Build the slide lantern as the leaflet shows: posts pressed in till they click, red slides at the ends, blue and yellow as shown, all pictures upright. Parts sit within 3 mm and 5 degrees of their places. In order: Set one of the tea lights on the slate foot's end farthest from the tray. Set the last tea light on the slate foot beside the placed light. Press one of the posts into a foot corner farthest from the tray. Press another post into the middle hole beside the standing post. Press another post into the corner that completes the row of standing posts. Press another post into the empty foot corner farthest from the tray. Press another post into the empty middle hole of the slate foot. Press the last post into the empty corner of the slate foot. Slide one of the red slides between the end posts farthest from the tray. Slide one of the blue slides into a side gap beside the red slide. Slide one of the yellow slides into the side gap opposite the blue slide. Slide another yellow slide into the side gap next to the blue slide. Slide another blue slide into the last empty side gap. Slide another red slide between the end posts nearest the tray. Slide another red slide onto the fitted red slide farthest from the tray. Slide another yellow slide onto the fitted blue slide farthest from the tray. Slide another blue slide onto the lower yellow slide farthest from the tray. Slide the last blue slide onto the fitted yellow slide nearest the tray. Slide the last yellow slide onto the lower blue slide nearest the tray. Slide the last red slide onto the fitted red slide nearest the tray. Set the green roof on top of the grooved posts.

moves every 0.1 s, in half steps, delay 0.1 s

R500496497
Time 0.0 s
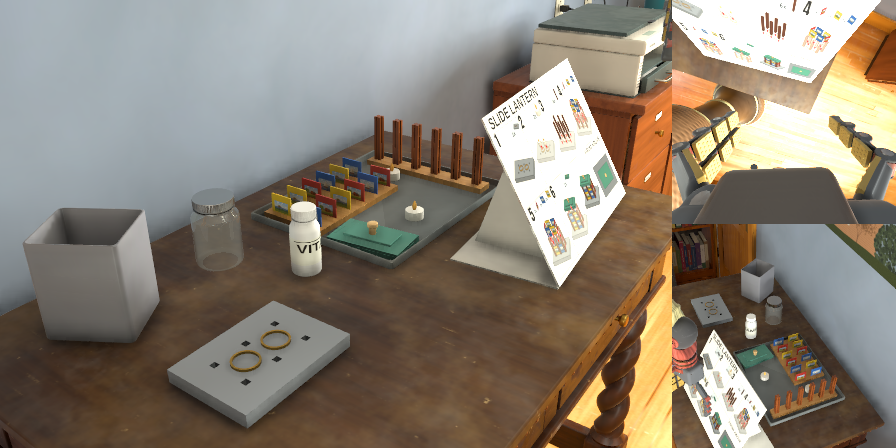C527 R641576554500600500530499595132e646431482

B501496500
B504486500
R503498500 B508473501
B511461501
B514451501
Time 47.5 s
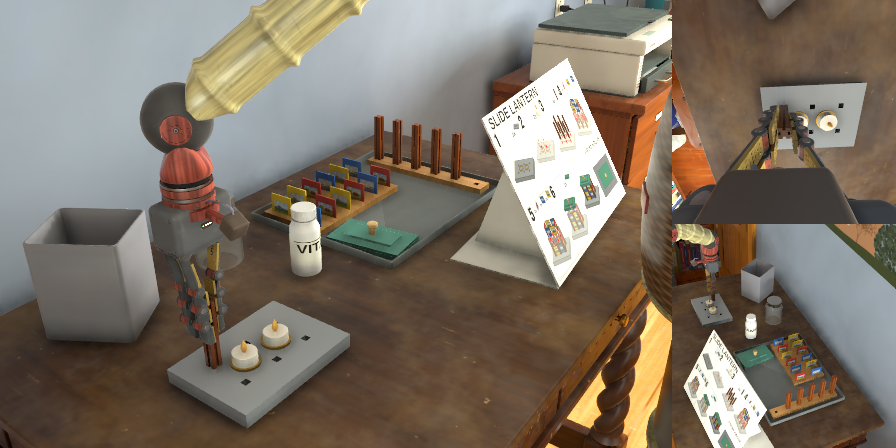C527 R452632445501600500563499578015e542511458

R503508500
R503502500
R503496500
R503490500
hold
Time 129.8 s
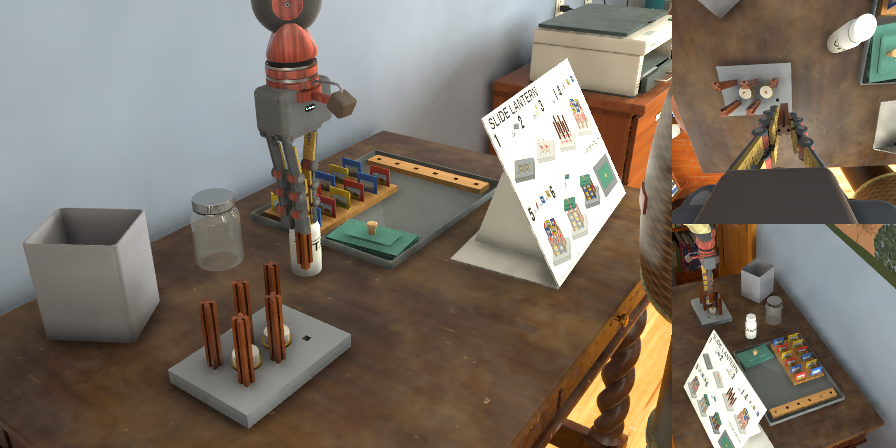C527 R483605462501600501563499577015e560465467

R501588492
R503568500
R504544505
R505524503
hold
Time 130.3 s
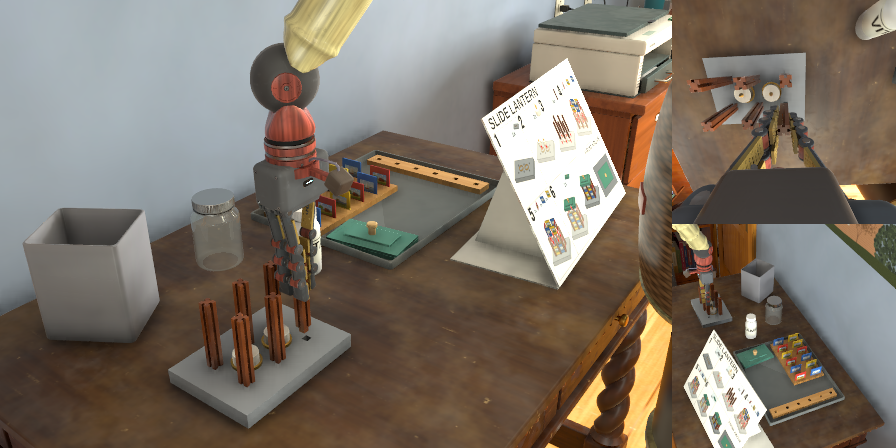C527 R482626458501600500563499577015e554479465

R503500500
hold
hold
hold
hold
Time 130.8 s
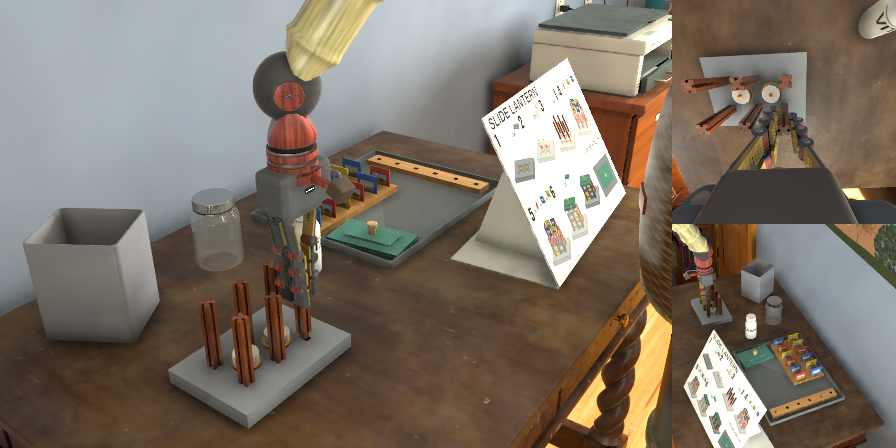C527 R482628458500600500563500577015e553480464

hold
hold
R504496505
R504496507
hold
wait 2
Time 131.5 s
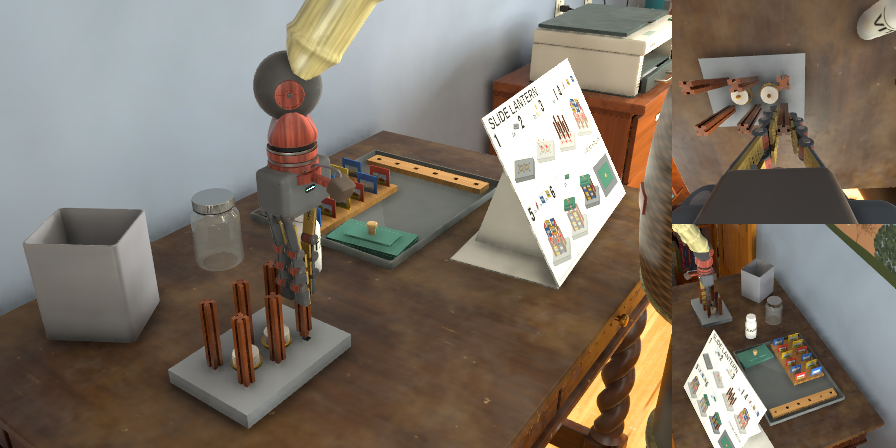C527 R483628458500600500563500577015e553480465

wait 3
R504502502
R506506500
R506510500
R503510500
hold
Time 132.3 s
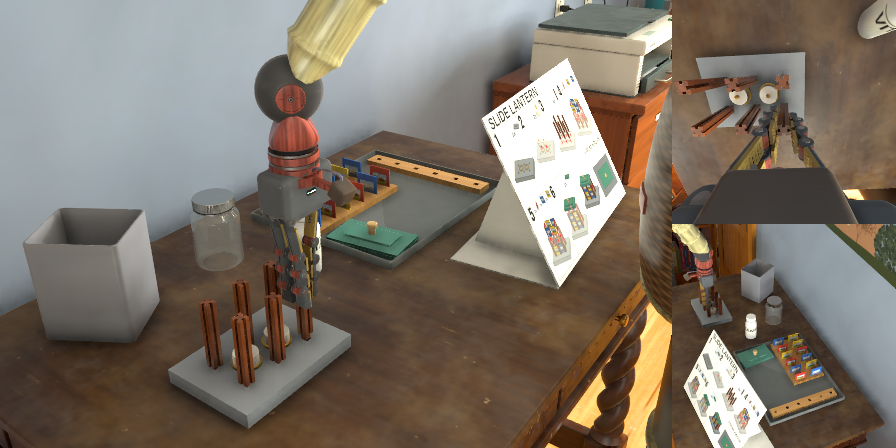C527 R483629458500600501563499577015e553481465

hold
hold
R503504500
R504498502
R504494502
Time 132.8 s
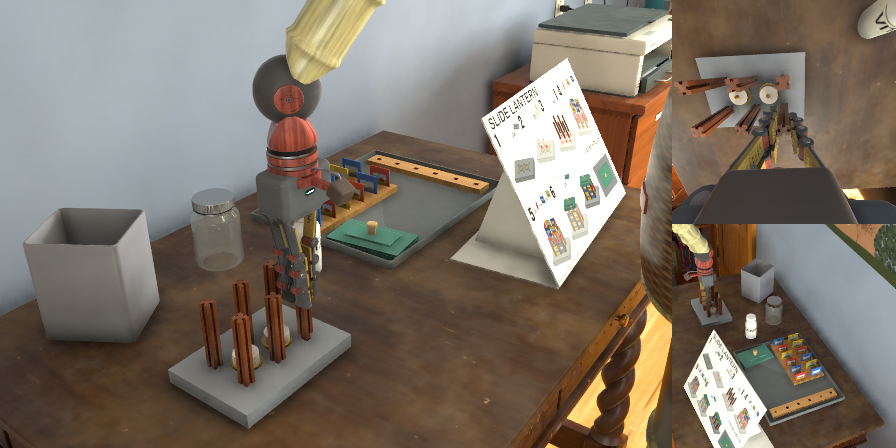C527 R483629458501600501563499577015e553482465

R504490502
R506488500
hold
hold
hold
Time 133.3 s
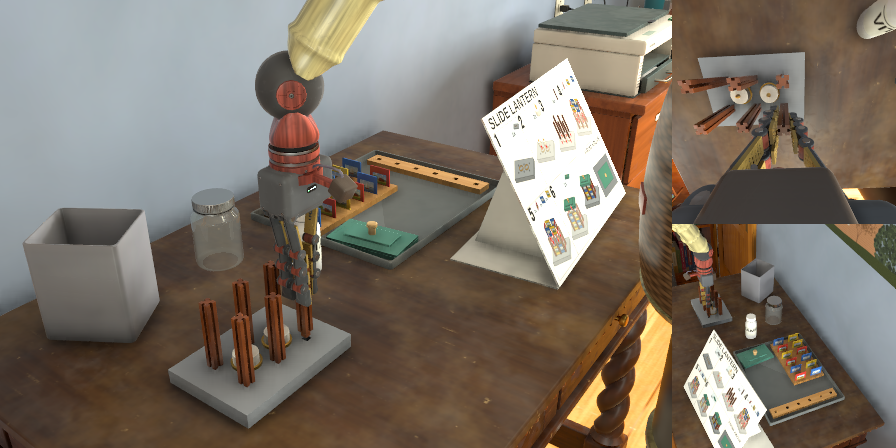C527 R483628458500600500563500577015e554480465

hold
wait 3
R503500500
R503506500
R503508500
R503506500
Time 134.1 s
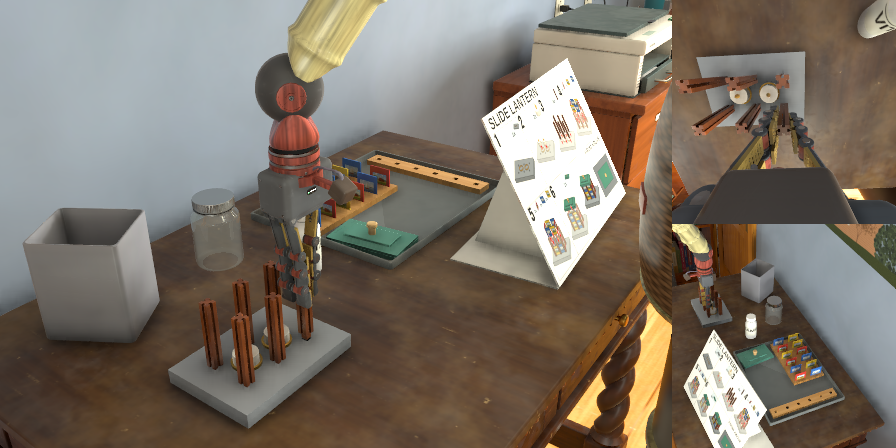C527 R483629458500600500563500577015e553481465

hold
hold
hold
R503502503
R503508503
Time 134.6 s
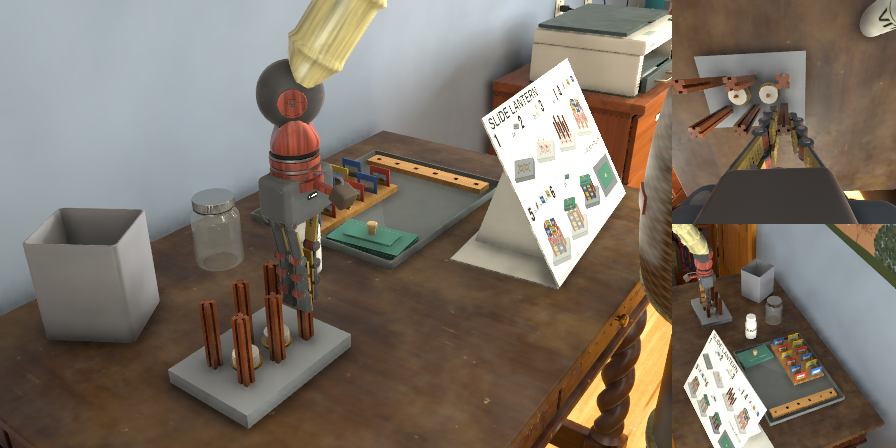C527 R483630458500600500563500577015e553482465

R503512500
R503512500
R503518500
R503522500
R503524500
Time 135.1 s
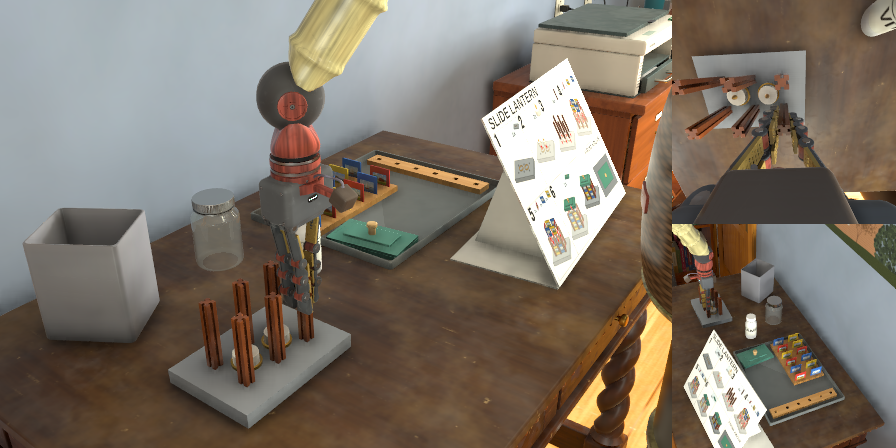C527 R483631458500600500563500577015e552483465

hold
hold
hold
R504504499
R503500500
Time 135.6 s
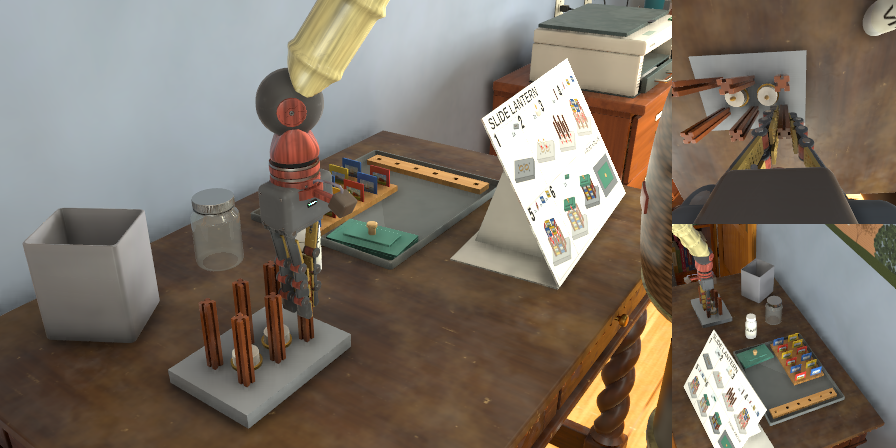C527 R483633458500600501563499577015e552485465

R503494500
R503490500
hold
hold
hold
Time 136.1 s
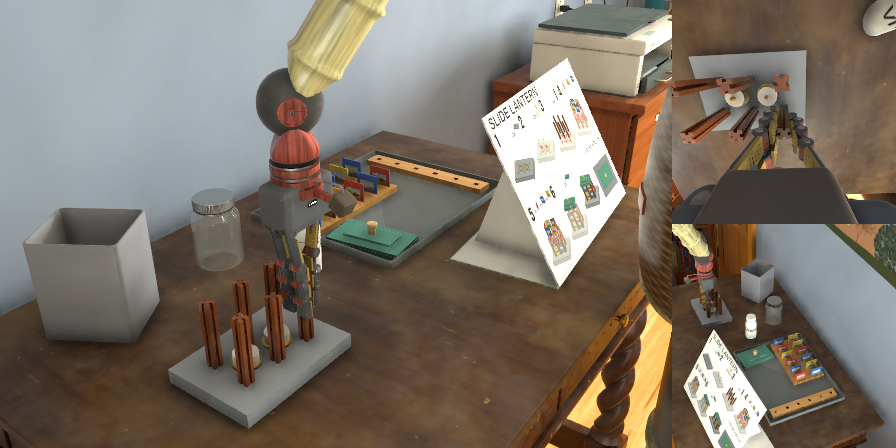C527 R483633458500600501563499577015e552484465

R502492499
R502494499498500501517
R503496500
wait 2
R503496500
hold
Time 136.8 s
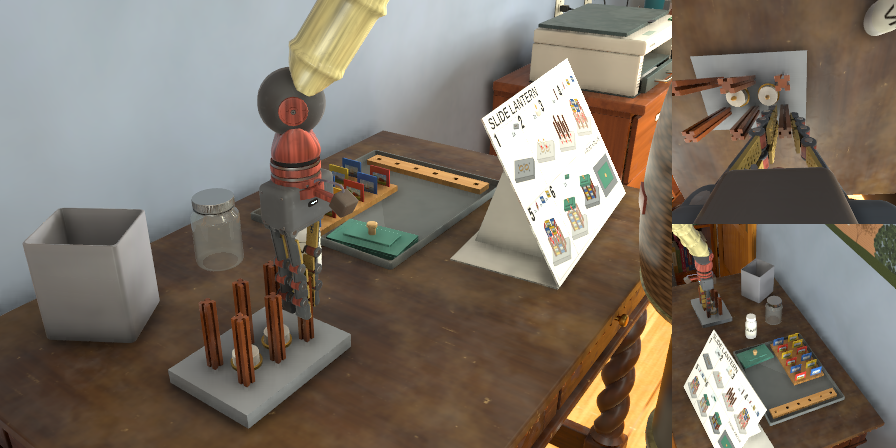C527 R483633458500600500563500577024e552484465

hold
hold
hold
R503480500
R503460500
R501430502
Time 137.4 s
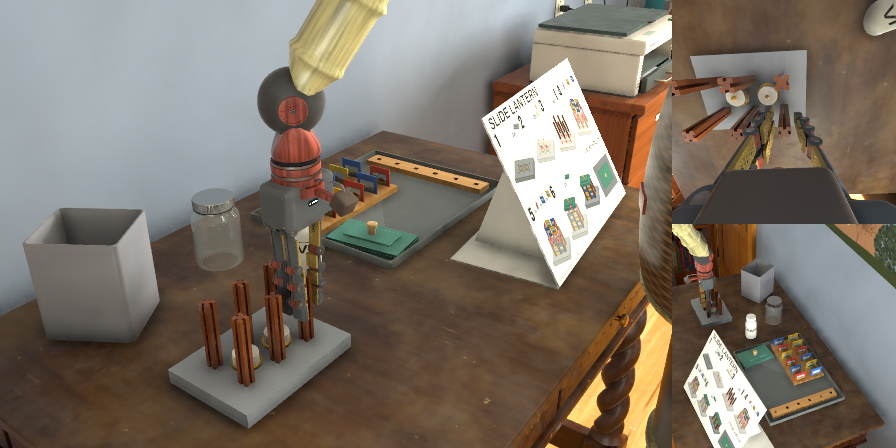C527 R483632458500600500563500577032e553483465

R504412507500500500488
R510414533
R520436564
R525466591
R527486603
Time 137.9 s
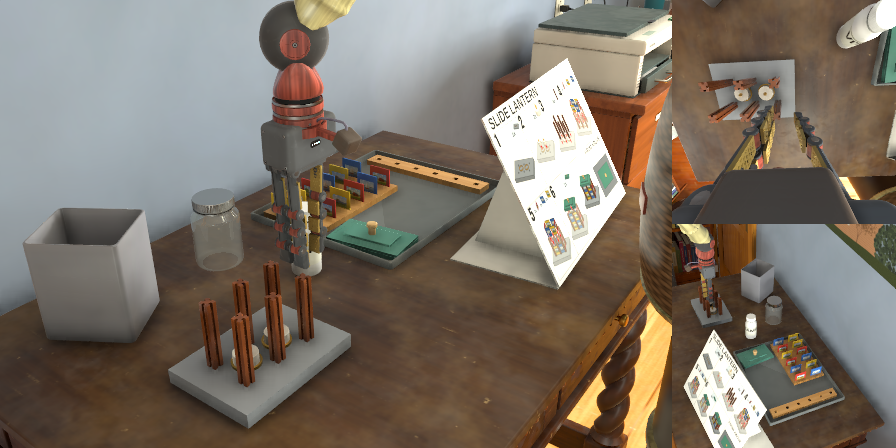C527 R485613465499600500563501577032e559468469

R530498606
R531498605
R533496603
R531494605
R530494606
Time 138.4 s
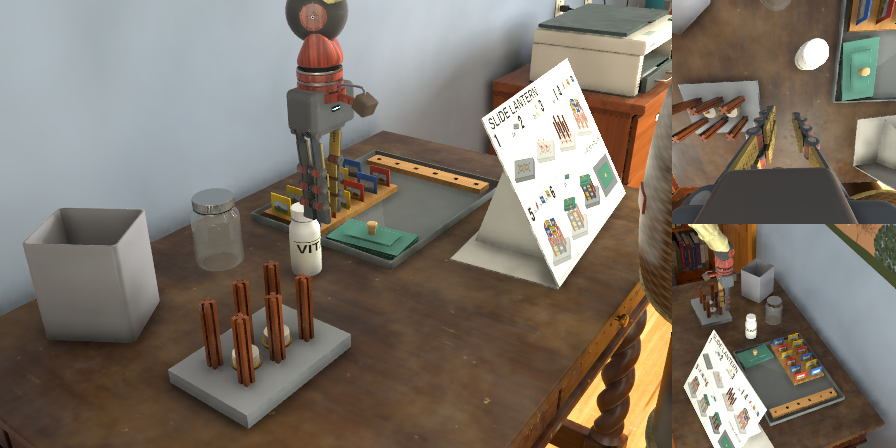C527 R492612492500600499563501577023e562464485

R530498606
R530498606
R530498606
R531496605
R531496605
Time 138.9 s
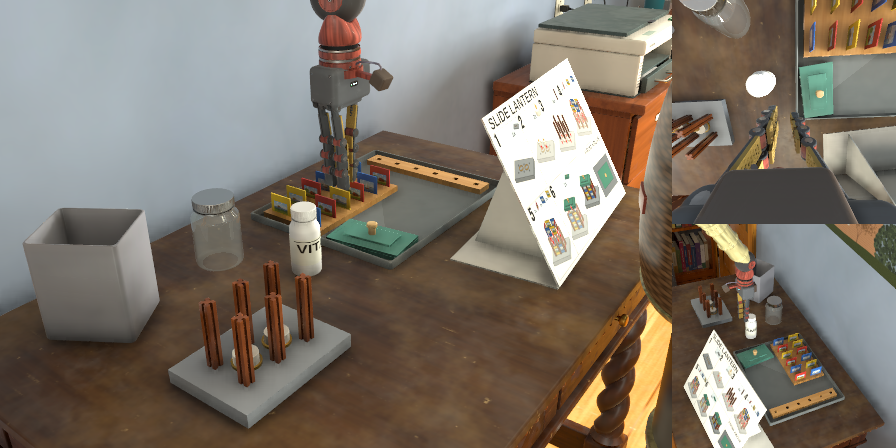C527 R499612521500600500563501577020e566464501

R528496604
R528496604
R528496604
R531496605
R531498605
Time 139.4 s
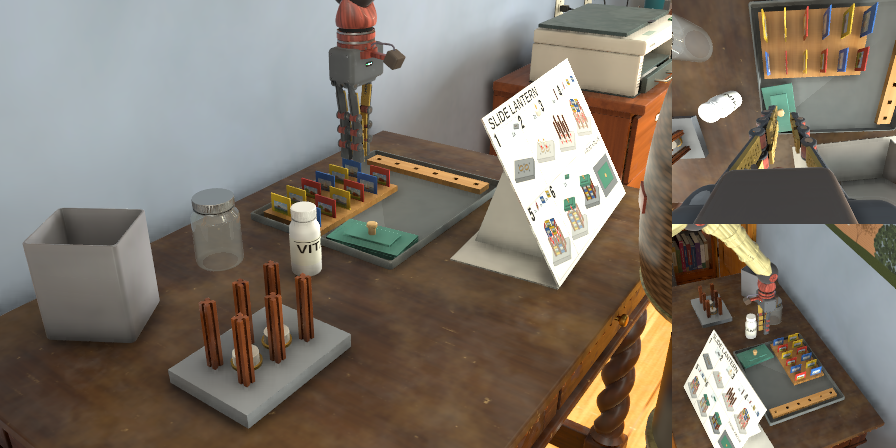C527 R507612549500600500563500577020e571466516

R530498603
R528498604
R527500603
R529512599
R526528593
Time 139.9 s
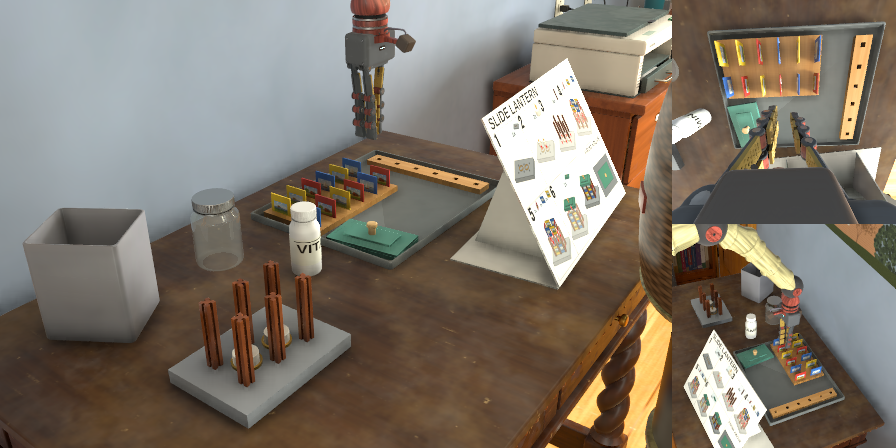C527 R514612578500600500563500577020e576471531

R524554577
R517572557
R512574532
R505562512
R501540502
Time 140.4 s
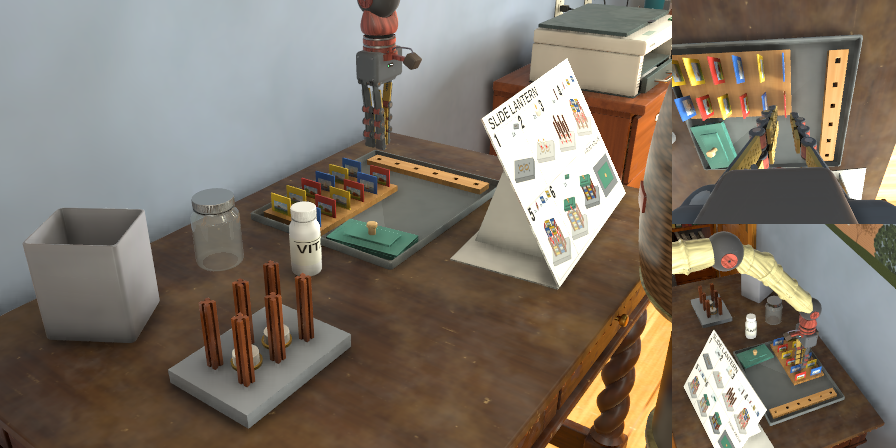C527 R519627597500600499563500577020e576487544

R502522496
R502506496
hold
R502496499
hold
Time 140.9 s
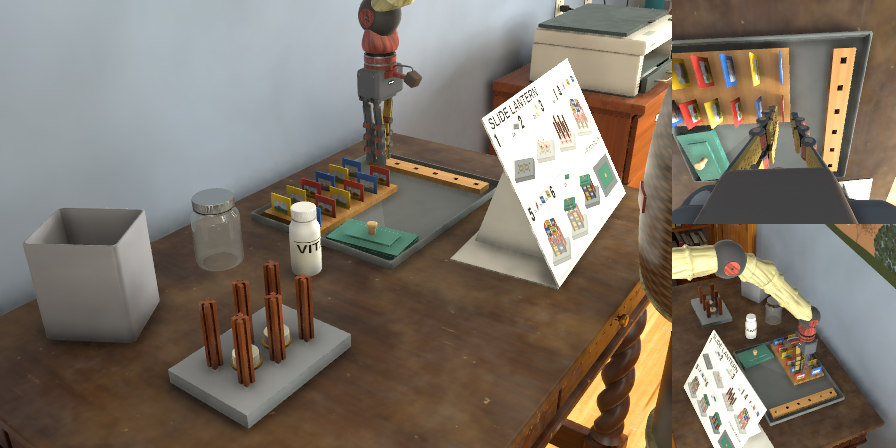C527 R519634598500600500563500577020e575492545

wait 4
R500496494
R499496493
hold
hold
hold
